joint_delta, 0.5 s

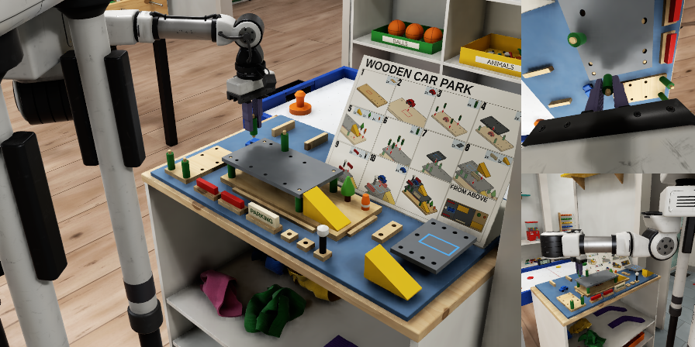R joints -22 90 93 106 -90 -87 42, 657 -252 134, -1 0 -100, -81 59 1, 17. Torso joints 679. Base. Camera -668 -538 757, 85 18 -49, 18 -98 -4

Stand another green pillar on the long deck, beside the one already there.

R563497510438504512499483 T496
